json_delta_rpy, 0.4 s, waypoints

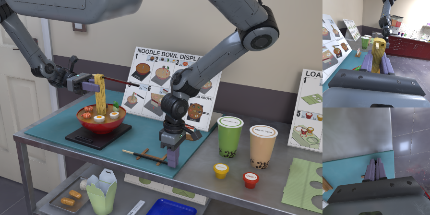R 268 -126 889, 1 0 -100, -100 -7 -1, 6. L 341 240 1063, 3 -100 1, -100 -3 0, 24. Base. Camera -658 -633 1556, 78 47 -40, 52 -86 1

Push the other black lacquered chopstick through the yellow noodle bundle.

{"right": {"position": {"x": 0.0, "y": 0.0, "z": 10.0}, "rotation": {"roll": 0.0, "pitch": -0.1, "yaw": -0.1}, "grip": 0.00}, "left": {"position": {"x": -0.4, "y": -0.2, "z": -0.9}, "grip": 0.00}}
